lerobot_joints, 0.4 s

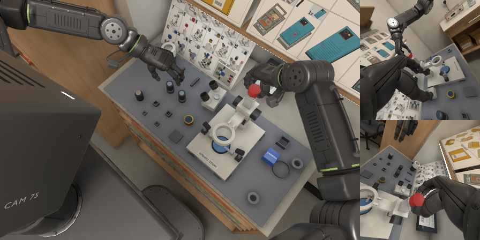R joints 66 29 -66 88 83 -65 -25, 544 -20 266, 0 1 -100, 25 97 1, 28, tips 12 18 104, 21 59 105, 5 59 106, -8 36 47, -18 35 43. L joints 104 79 -125 126 117 -26 -46, 404 189 269, 9 -24 -97, -37 89 -26, 59, tips 13 -3 104, 20 -75 106, 5 -75 105, -8 -34 55, -17 -33 50. Torso joints 846. Base. Camera 144 -141 883, 28 32 -91, 68 -73 -5
{"right_j1.pos": 65.9, "right_j2.pos": 28.6, "right_j3.pos": -66.1, "right_j4.pos": 87.7, "right_j5.pos": 83.2, "right_j6.pos": -65.4, "right_j7.pos": -24.5, "right_grip.pos": 35, "right_thumb_x.pos": 12.3, "right_thumb_y.pos": 18.3, "right_thumb_z.pos": 104.0, "right_index_x.pos": 20.6, "right_index_y.pos": 58.7, "right_index_z.pos": 104.9, "right_middle_x.pos": 5.2, "right_middle_y.pos": 59.5, "right_middle_z.pos": 105.5, "right_ring_x.pos": -8.1, "right_ring_y.pos": 36.2, "right_ring_z.pos": 47.0, "right_little_x.pos": -18.4, "right_little_y.pos": 34.9, "right_little_z.pos": 43.0, "left_j1.pos": 104.3, "left_j2.pos": 79.0, "left_j3.pos": -124.6, "left_j4.pos": 126.0, "left_j5.pos": 116.7, "left_j6.pos": -26.3, "left_j7.pos": -46.1, "left_grip.pos": 74, "left_thumb_x.pos": 12.6, "left_thumb_y.pos": -3.2, "left_thumb_z.pos": 104.1, "left_index_x.pos": 20.2, "left_index_y.pos": -74.7, "left_index_z.pos": 105.6, "left_middle_x.pos": 5.1, "left_middle_y.pos": -75.5, "left_middle_z.pos": 105.1, "left_ring_x.pos": -8.0, "left_ring_y.pos": -34.0, "left_ring_z.pos": 55.1, "left_little_x.pos": -17.4, "left_little_y.pos": -33.2, "left_little_z.pos": 49.7, "t1.pos": 846.4, "forward.pos": 0.0, "left.pos": 0.0, "turn_left.pos": 0.0}

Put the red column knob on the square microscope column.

{"right_j1.pos": 65.2, "right_j2.pos": 28.4, "right_j3.pos": -66.3, "right_j4.pos": 87.3, "right_j5.pos": 82.8, "right_j6.pos": -64.8, "right_j7.pos": -25.0, "right_grip.pos": 17, "right_thumb_x.pos": 14.4, "right_thumb_y.pos": 38.2, "right_thumb_z.pos": 98.1, "right_index_x.pos": 18.7, "right_index_y.pos": 49.5, "right_index_z.pos": 103.0, "right_middle_x.pos": 4.9, "right_middle_y.pos": 48.8, "right_middle_z.pos": 102.2, "right_ring_x.pos": -8.2, "right_ring_y.pos": 36.4, "right_ring_z.pos": 46.9, "right_little_x.pos": -18.2, "right_little_y.pos": 34.9, "right_little_z.pos": 43.1, "left_j1.pos": 104.3, "left_j2.pos": 79.0, "left_j3.pos": -124.6, "left_j4.pos": 126.1, "left_j5.pos": 116.6, "left_j6.pos": -26.3, "left_j7.pos": -46.1, "left_grip.pos": 74, "left_thumb_x.pos": 12.9, "left_thumb_y.pos": -2.4, "left_thumb_z.pos": 104.3, "left_index_x.pos": 20.2, "left_index_y.pos": -74.6, "left_index_z.pos": 105.6, "left_middle_x.pos": 5.1, "left_middle_y.pos": -75.9, "left_middle_z.pos": 105.1, "left_ring_x.pos": -8.1, "left_ring_y.pos": -34.0, "left_ring_z.pos": 54.7, "left_little_x.pos": -17.8, "left_little_y.pos": -33.2, "left_little_z.pos": 49.3, "t1.pos": 846.4, "forward.pos": 0.0, "left.pos": 0.0, "turn_left.pos": 0.0}
